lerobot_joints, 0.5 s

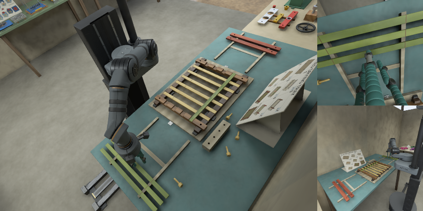R joints -22 77 61 62 -18 67 -14, 481 -338 23, 0 0 -100, -87 -50 0, 42. Torso joints 763. Base. Camera 897 -393 869, -53 33 -78, 70 69 -18
{"j1.pos": -21.8, "j2.pos": 77.1, "j3.pos": 61.0, "j4.pos": 61.7, "j5.pos": -18.4, "j6.pos": 67.4, "j7.pos": -13.7, "grip.pos": 33, "t1.pos": 762.8, "forward.pos": 0.0, "left.pos": 0.0, "turn_left.pos": 0.0}

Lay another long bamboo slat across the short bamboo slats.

{"j1.pos": -24.8, "j2.pos": 79.8, "j3.pos": 61.5, "j4.pos": 61.5, "j5.pos": -18.1, "j6.pos": 66.5, "j7.pos": -13.2, "grip.pos": 33, "t1.pos": 762.9, "forward.pos": 0.0, "left.pos": 0.0, "turn_left.pos": 0.0}
